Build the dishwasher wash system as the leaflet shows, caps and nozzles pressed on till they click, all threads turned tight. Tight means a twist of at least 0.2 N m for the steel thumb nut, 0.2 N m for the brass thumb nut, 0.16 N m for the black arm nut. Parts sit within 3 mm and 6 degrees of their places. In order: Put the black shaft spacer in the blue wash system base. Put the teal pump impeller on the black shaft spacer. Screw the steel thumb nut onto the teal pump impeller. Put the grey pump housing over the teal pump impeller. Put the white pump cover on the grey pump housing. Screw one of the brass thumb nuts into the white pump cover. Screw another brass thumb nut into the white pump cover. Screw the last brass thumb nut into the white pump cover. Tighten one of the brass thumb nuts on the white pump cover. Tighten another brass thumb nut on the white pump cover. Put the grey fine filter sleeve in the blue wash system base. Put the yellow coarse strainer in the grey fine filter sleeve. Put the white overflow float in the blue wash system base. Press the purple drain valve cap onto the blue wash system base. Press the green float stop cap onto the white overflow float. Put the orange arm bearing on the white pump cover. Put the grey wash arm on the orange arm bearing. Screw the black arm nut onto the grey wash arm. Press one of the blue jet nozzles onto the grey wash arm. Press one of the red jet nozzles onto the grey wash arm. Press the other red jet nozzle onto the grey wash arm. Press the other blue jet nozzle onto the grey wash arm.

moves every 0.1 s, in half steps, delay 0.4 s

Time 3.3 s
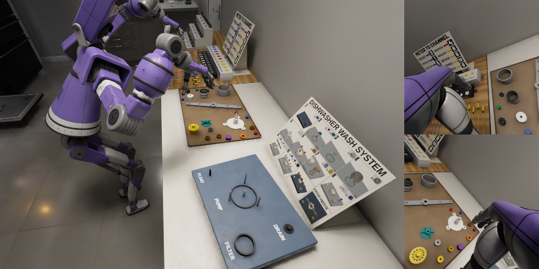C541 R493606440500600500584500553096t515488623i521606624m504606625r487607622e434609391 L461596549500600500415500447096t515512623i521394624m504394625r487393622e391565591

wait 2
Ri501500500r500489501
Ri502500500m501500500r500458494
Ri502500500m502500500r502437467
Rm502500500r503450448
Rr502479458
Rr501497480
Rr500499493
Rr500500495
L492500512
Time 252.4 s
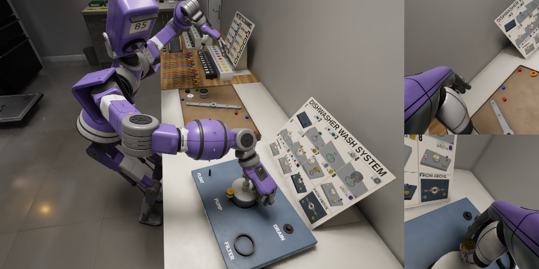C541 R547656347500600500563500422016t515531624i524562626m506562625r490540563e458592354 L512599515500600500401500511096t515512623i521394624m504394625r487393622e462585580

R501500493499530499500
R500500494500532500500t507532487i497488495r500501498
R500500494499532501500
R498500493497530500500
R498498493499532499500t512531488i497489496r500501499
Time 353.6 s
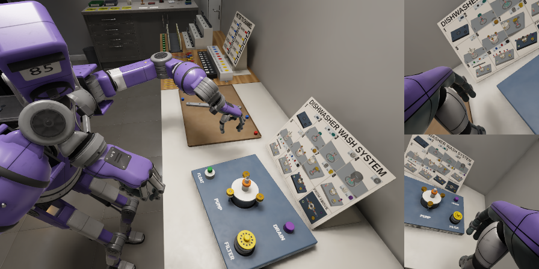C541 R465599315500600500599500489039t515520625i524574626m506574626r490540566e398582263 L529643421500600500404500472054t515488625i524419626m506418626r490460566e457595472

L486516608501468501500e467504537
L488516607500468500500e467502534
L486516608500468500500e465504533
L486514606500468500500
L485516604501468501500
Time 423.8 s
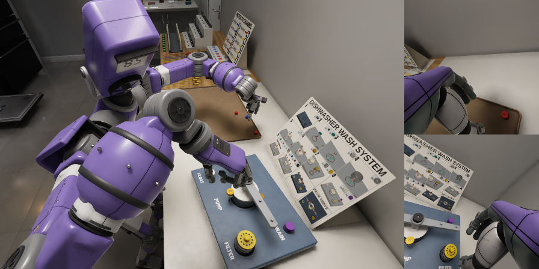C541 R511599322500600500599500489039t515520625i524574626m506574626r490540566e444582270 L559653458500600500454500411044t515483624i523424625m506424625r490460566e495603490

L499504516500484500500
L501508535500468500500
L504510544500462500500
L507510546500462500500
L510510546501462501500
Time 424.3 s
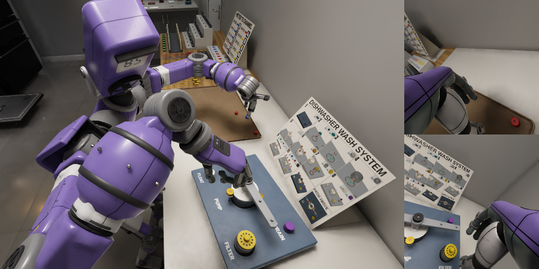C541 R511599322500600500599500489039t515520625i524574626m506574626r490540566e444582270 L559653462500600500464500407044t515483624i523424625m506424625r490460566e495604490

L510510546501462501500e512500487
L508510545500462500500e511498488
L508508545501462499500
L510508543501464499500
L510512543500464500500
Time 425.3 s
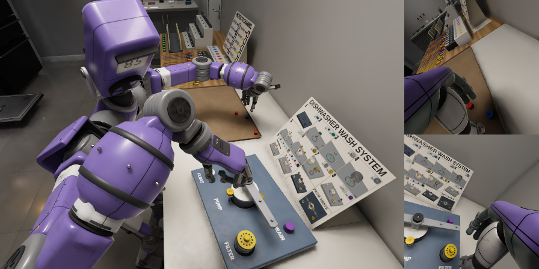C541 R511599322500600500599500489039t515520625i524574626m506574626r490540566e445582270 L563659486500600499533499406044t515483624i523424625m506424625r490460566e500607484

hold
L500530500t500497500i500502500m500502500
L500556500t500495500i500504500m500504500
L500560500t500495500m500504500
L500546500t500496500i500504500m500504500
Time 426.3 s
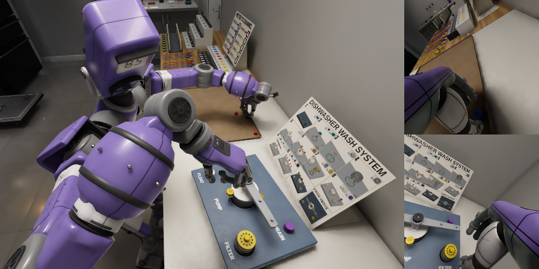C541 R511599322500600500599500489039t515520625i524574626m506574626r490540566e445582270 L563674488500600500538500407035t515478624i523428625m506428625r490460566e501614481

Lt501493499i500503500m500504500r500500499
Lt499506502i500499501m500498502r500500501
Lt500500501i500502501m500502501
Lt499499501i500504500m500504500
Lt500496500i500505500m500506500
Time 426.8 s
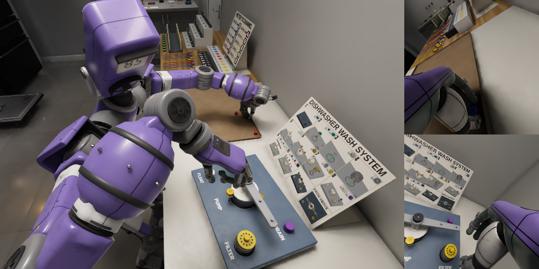C541 R511599322500600500599500489039t515520625i524574626m506574626r490540566e445582270 L563677488501600500538500407022t515470623i523432625m506433624r490460565e501615481

Lt500496500i500505500m500505500
Lt500496500i500505500m500505500
Lt500496500i500505500m500506500
Lt500501500i500505500m500500499
Lt500496499i500501500m500502499
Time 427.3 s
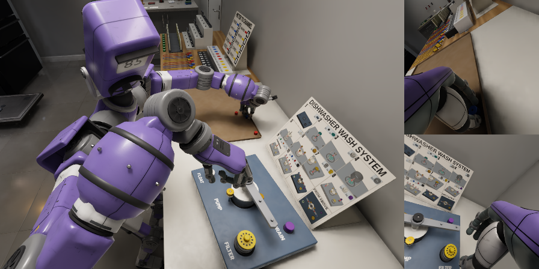C541 R511599322500600500599500489039t515520625i524574626m506574626r490540566e445582270 L563677488501600500538500407015t515468624i523437625m506439626r490460566e501615481

Lt501491497i500502499m500503498r500500498
Lr500500497
Li499504499m500504499
Li499504498r500500497
L500500500m500505498r500500497
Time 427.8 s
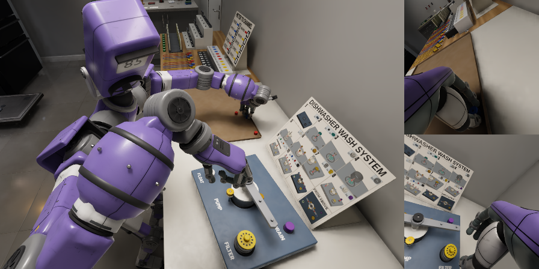C541 R511599322500600500599500489039t515520625i524574626m506574626r490540566e445582270 L563677488501600500538500407012t515467624i524440626m506441625r490460565e501615481

L500494500
L499484499500502500500i499504499r500499497
L497470492500506500500e499480510
L493462481500514500500
L485464465500524500500r500499499
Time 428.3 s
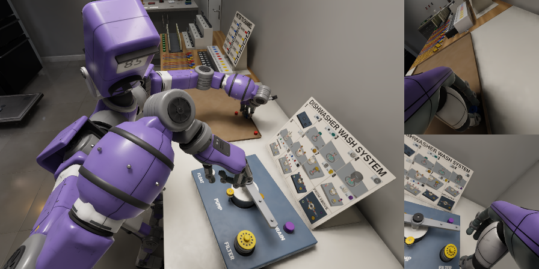C541 R511599322500600500599500489039t515520625i524574626m506574626r490540566e445582270 L563677488501600500538500407011t515466624i524440625m506441626r490460561e501615481

L479472454499532501500
L479474449499536501500t500491498i499505499r500499499
L480474447500538500500t500490497r500499499
L480476447500536500500t500489497i499505498m499505498r500499498
L480476447499538501500
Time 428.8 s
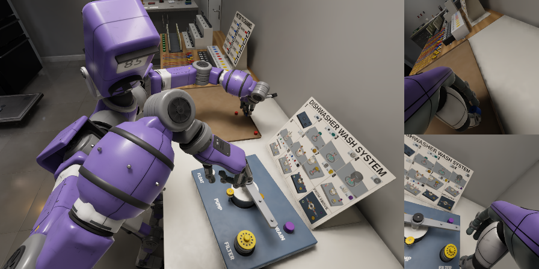C541 R511599322500600500599500489039t515520625i524574626m506574626r490540566e445582270 L560668481501600500522500402011t516467624i524440625m507441625r490458558e498610486

L482476449500538503500e495482509
L486476450501536501500t501490497
L494476449500536500500t501492498
L500474449499536501500t501493498i500504499m500504498
L503474449499538501500r500500501
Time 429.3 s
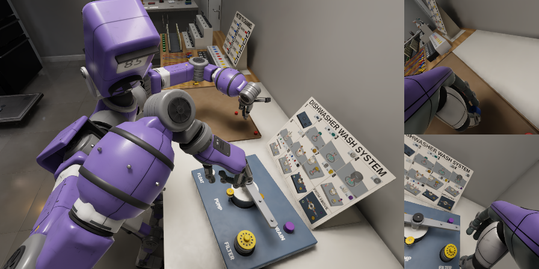C541 R511599322500600500599500489039t515520625i524574626m506574626r490540566e445582270 L555661467500600500486500401010t515466624i523440625m506441625r490457556e495607491

L501474448499538501500t500493498
L498476448500536500500i499504499
L497476446499536499500
L495476445499536499500e505482494
L494474444500538500500
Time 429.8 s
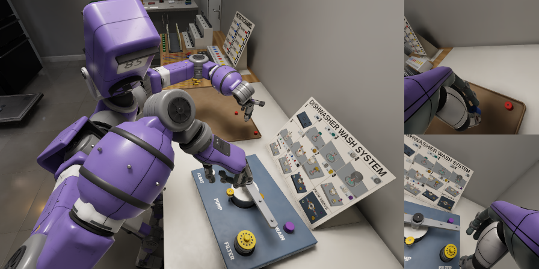C541 R511599322500600500599500489039t515520625i524574626m506574626r490540566e445583270 L554655454500600500456500410010t515466624i524440625m506441625r490457556e495605490

L492474442499538501500
L491476441499538501500
L488476441500538500500
L485474441500536500500
L483474442500536500500
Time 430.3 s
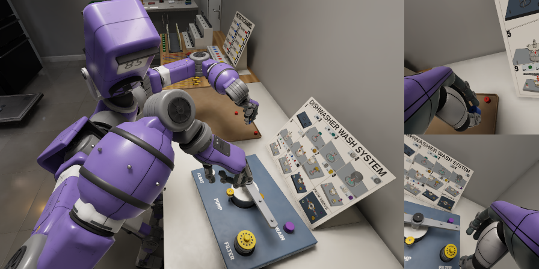C541 R511599322500600500599500489039t515520625i524574626m506574626r490540566e445583270 L553647437500600500425500433011t515466624i524440625m506441625r490457557e498601487

L480476442500538500500e506486490
L477476442499538501500e505482491
L474474442499538501500
L470476444500536500500
L467476444500536500500m501503499r500501501
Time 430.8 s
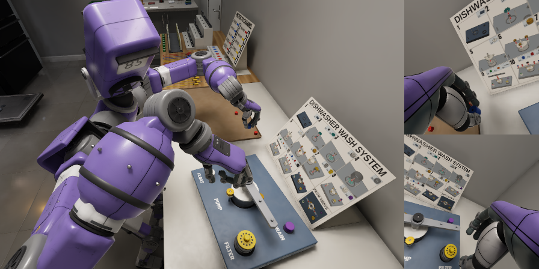C541 R511599322500600500599500489039t515520625i524574626m506574626r490540566e445583270 L549641423500600501408501460011t515466624i524440625m506441625r490457557e500599484

L464474447497536500500
L462474450499538501500
L459476453500538500500e504484490
L456478453500536500500e504480490
L454480456499536501500e504486490
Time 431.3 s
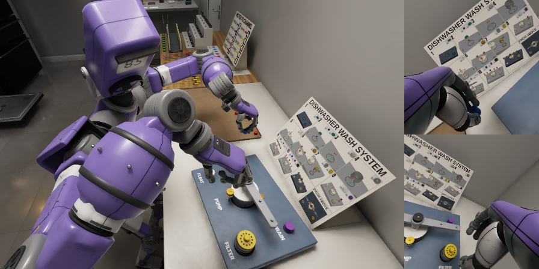C541 R511599322500600500599500489039t515520625i524574626m506574626r490540566e445582270 L540634406500600500400500497011t515466624i524440625m507441625r490458557e502595480

L454490462499534501500
L463504472500526500500t500492498i499505499m499504499
L476514484500516500500t500493498i499504499r500499499
L488510492499508501500
L497504497
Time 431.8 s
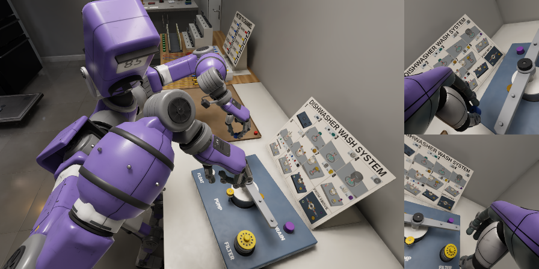C541 R511599322500600500599500489039t515520625i524574626m506574626r490540566e445582270 L529629395500600500404500529011t515466624i524440625m507441626r490458558e503591478

hold
L501500501500500500500
hold
L500500500
L500508497504500501500
L501528490516500506500
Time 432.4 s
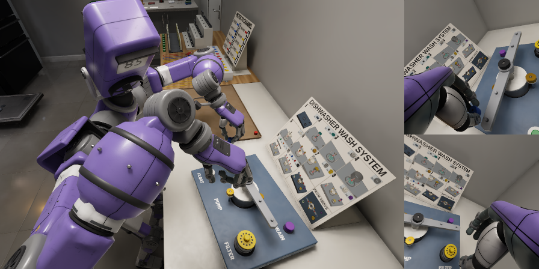C541 R511599322500600500599500489039t515520625i524574626m506574626r490540566e445582270 L524630392500600500408500539011t515466624i524441626m506441626r490457557e503592477

L504542487523500507500
L502540491522500506500
L500530497516500503500
L500522500
L500514500501500501500
L499508501
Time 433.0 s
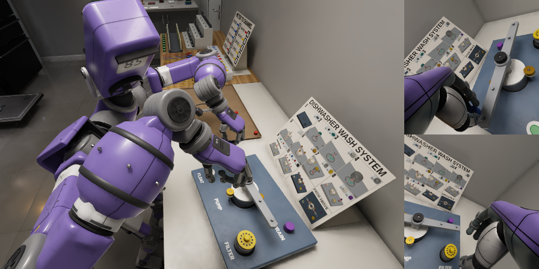C541 R511599322500600500599500489039t515520625i524574626m506574626r490540566e445582270 L525637390496599512408492538011t515466624i524441626m506441626r490457557e507593470

L497504503
L499504504
hold
L500502503
L499504504497500497500
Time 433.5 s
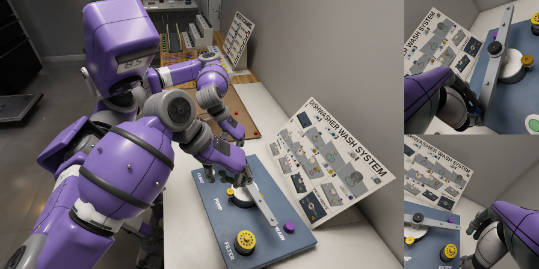C541 R511599322500600500599500489039t515520625i524574626m506574626r490540566e445582270 L524641391495598516408489538011t515466624i524441626m506441626r490457557e508594468

L497504506488500495500
L497504506481500494500
L497504506478500494500t501491498i499505498m500505498
L497504506481500494500i499506498
L499504504490500496500t501490497
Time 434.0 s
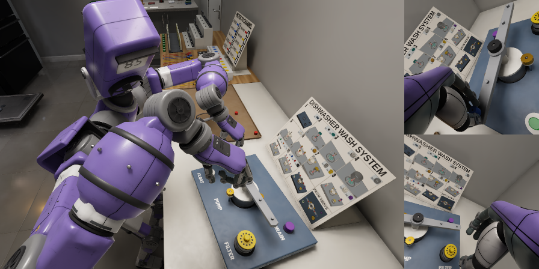C541 R511599322500600500599500489039t515520625i524574626m506574626r490540566e445582270 L524642391496599514408491538011t515466624i524441626m506441626r490457557e507596471

Lr500500499
hold
hold
L499506501494500497500t502487496i498507498m500507497
L497510503488500495500t503478492i498512496m500511495r500500501e487510523
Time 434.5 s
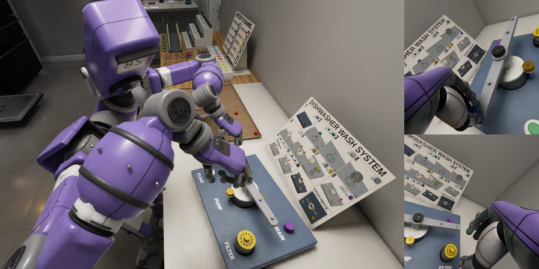C541 R511599322500600500599500489039t515520625i524574626m506574626r490540566e445583270 L524642392501600500408501539010t515466624i524441625m506441626r490457557e504599478

L497512503491500495500t504470487i497516493m499515492
L499514501494500497500
L500518500
L501518501r500500499
L501520501t503471487
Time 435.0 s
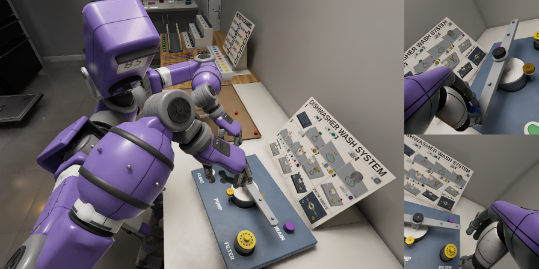C541 R511599323500600500599500489039t515520625i524574626m506574626r490540566e445582270 L524643392503600495408505538009t516465624i524441625m506442626r490457556e502600481

L500520500500500500500
L500522500
L500518500
Li497514495
hold
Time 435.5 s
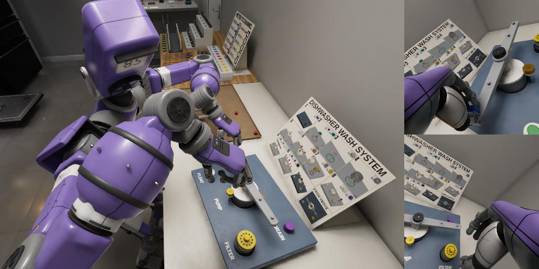C541 R511599323500600500599500489039t515520625i524574626m506574626r490540566e445582270 L524644392505600493408507538007t516465624i524442625m505443624r490457556e501602482

hold
L500516500t502476490i498512495m501511495
L500512500t502480492i498510496m501510496
L501504499504500504500t501483494i498509497m501508497
L503496497507500504500t500485495i498508497
L504492496509500505500t500486495m500507497
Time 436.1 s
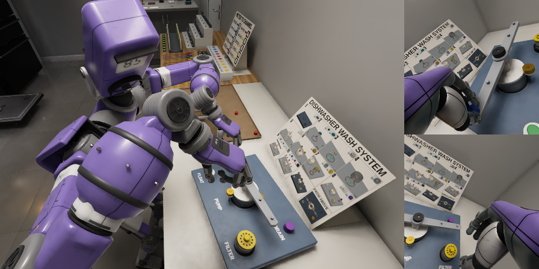C541 R510599323500600500599500489039t515520625i524574626m506574626r490540566e445582270 L524645392505600492408508538007t516464624i524441625m505442625r490457556e501602482

L504488496510502506500t500487496i499507498
Lt500487496i499506498m500506497
L501496499t500488496
L500500500501500501500
Li499505498m500505498
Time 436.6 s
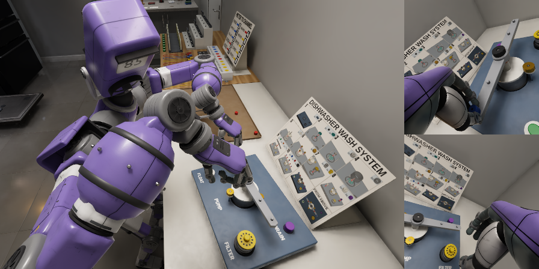C541 R511599322500600500599500489039t515520625i524574626m506574626r490540566e445582270 L524643392501600499408502539009t516465624i524441625m506442625r490457556e503600479

L500500500500500500500
Lt500491497i499504499m500504498
Lt500497499i499501500m500502499
L500500500t500501500i500499500m500499500
Lt500501500i500499500m500499500
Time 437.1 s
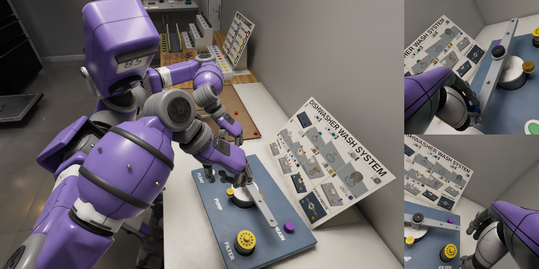C541 R511599322500600500599500489039t515520625i524574626m506574626r490540566e445582270 L524642392500600500408500539009t516465624i524441625m506442625r490457556e504599478

Lt500502500i500498500m500498500
Lt500502500i500498500m500498500
Lt500506500i500495500m500494500r500501502
Lt499507500i500494500m500492500r500501505
Lt499505500r500503506
Li499497500m501497500r500502506
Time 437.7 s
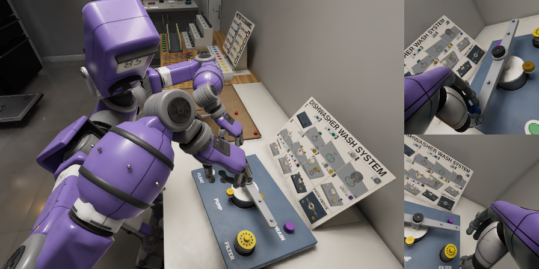C541 R511599322500600500599500489039t515520625i524574626m506574626r490540566e445582270 L524642392500600500408500539015t516468624i524438625m506439625r490457556e504599478

Lr500501505
hold
Lr500500502
L500498500
L500494500r500500501
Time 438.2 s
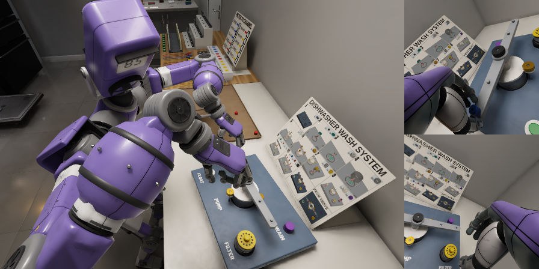C541 R511599322500600500599500489039t515520625i524574626m506574626r490540566e445582270 L524642392500600500408500539028t515475624i524432625m506432625r490460564e504599478

L500482500
L500468500
L500454500e499470499
L500448500e497462497
L500462500e499478499
Le500494497
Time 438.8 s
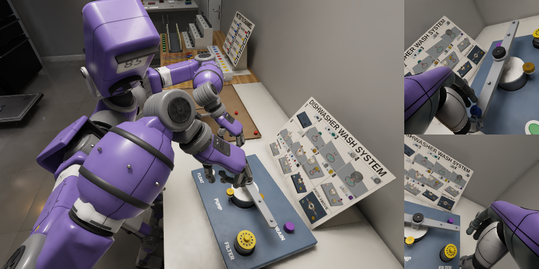C541 R511599322500600500599500489039t515520625i524574626m506574626r490540566e445582270 L524640392500600500408500539028t515475624i523431625m507432625r490460566e504597478

hold
hold
hold
hold
L518504510500492500500
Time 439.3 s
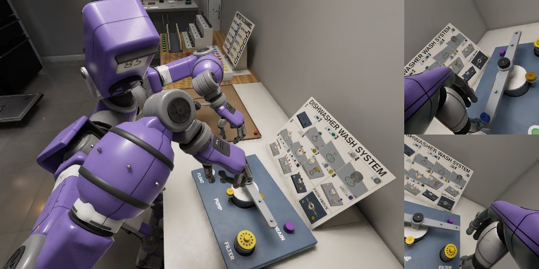C541 R511599322500600500599500489039t515520625i524574626m506574626r490540566e445582270 L524631392500600500408500539028t515475624i523431625m507432625r490460566e503592478

L537510525500484500500
L555516544500476500500
L564520557500470500500
L566522570500464500500
L562522577500464500500e479510532
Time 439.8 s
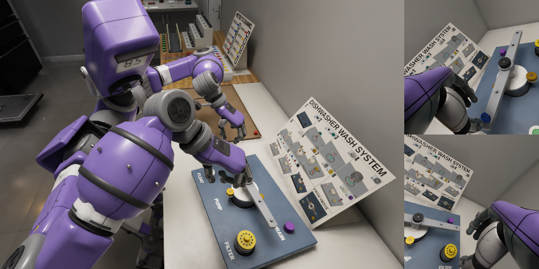C541 R511599322500600500599500489039t515520625i524574626m506574626r490540566e445582270 L527632394500600500407500536028t515475624i523431625m507432625r490460566e503593479

L554522583500464500500e475510537
L547520588500464497500e472510537
L538522590501466499500e472512534
L532522593500466500500e471512533
L524524596500464500500e468508533
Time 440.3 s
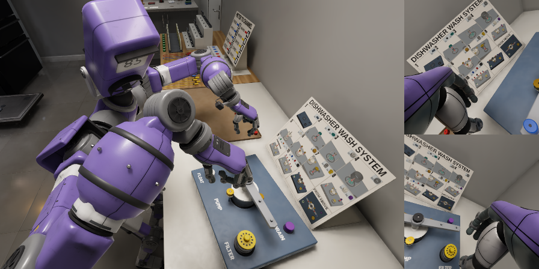C541 R511599322500600500599500489039t515520625i524574626m506574626r490540566e445583270 L543637411500600500400500507028t515475624i523431625m507432625r490460566e498597487

L518522597501464499500
L511520596501466499500
L507522597500464500500
L501522592500464500500
L496522588500466500500
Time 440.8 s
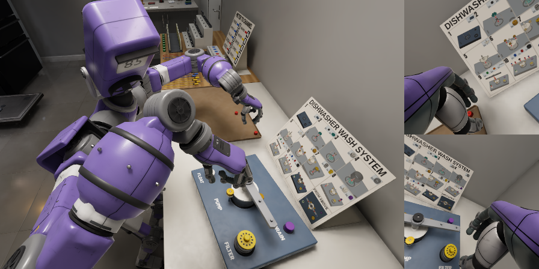C541 R511599322500600500599500489039t515520625i524574626m506574626r490540566e444582270 L552643436500600499403500474028t515475624i523431625m507432625r490460566e489600496

L492522587501464501500
L491522586503464500500
L488522583501464499500
L485522580500464500500
L484522575500466500500e477498514
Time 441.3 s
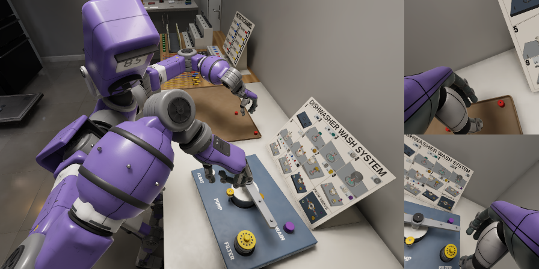C541 R511599322500600500599500489039t515520625i524574626m506574626r490540566e444582270 L553649459500600499415500447028t515475624i523431625m507432625r490460566e481602503

L487522572500466500500
L490522569500464500500
L492526566501466501500
L499528555501474501500
L505528539501482499500
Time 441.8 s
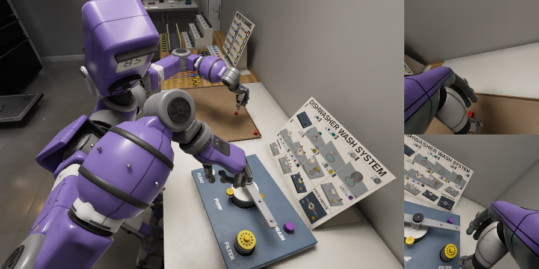C541 R511599322500600500599500489039t515520625i524574626m506574626r490540566e445582270 L550655483500600500440500420028t515475624i523431625m507432625r490460566e473604508

L505518521
L500506506500498500500
hold
hold
L501500499
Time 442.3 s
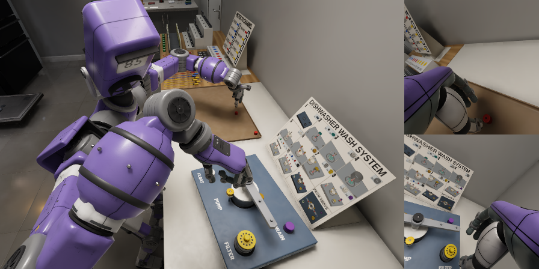C541 R511599323500600500599500489039t515520625i524574626m506574626r490540566e445582270 L549661497500600500460500408028t515475624i523431625m507432625r490460566e472605509

hold
L500516500
L500542500
L500556500
L501554501
L501542501
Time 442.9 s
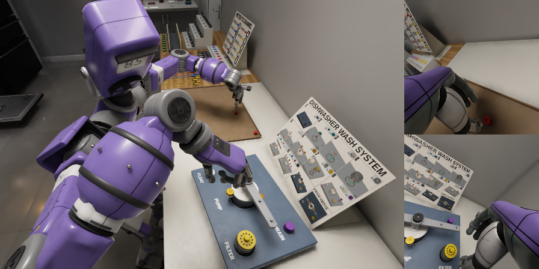C541 R511599322500600500599500489039t515520625i524574626m506574626r490540566e445582270 L549662497500600500461500408028t515475624i523431625m507432625r490460566e472606509

L500530500
L500518500
hold
hold
hold
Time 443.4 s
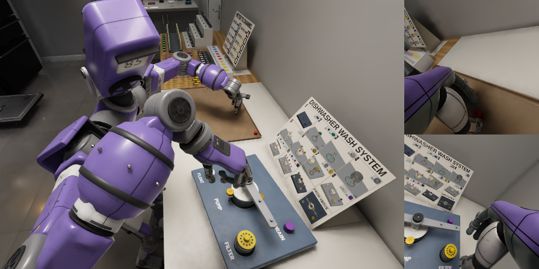C541 R511599322500600500599500489039t515520625i524574626m506574626r490540566e445582270 L549675498500600500461500408028t515475624i523431625m507432625r490460566e473609507

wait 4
Lt500495500i500505500m500504500
hold
Lt500495500i500505500m500504500
Lt500496500i500506500m500505500
Lt500496500i500505500
Lt500496500i500506500m500505500
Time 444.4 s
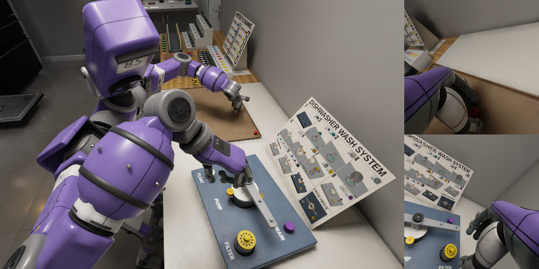C541 R511599322500600500599500489039t515520625i524574626m506574626r490540566e445582270 L549677498500600500461500408026t515474624i523432626m507433625r490460566e473610507

Lt499500500i500506500m500505500
Lt500498499i500502499m500501499
Lt500493498i499502499m500501499r500500499
Lt501487496i499502498m499502498r500500497
Li499504499m499504499
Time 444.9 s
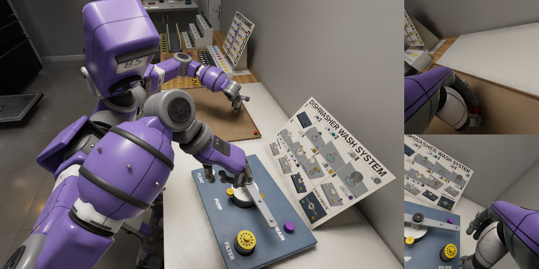C541 R511599322500600500599500489039t515520625i524574626m506574626r490540566e445582270 L549677498500600500461500408013t515468625i524441626m507440626r490460566e473610507

Lt501490497i499505498m500505498r500500497
L500496500i499506498r500500497
L500492500t501492498
L500482492500502500500r500500497e503488500
L496470478500508500500
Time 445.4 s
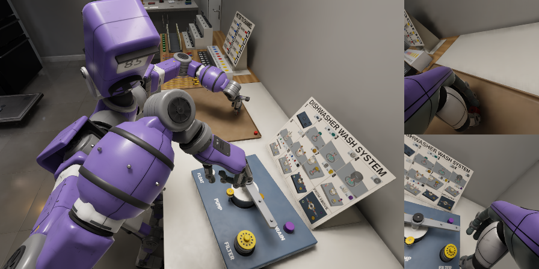C541 R511599322500600500599500489039t515520625i524574626m506574626r490540566e445582270 L549677498500600500461500408010t515466624i524441626m506439625r490460563e473610507

L502460456500516500500t501491497r500499497
L512462436500526500500
L521462419501532501500
L526462411500536500500r500499498
L526464405500536500500
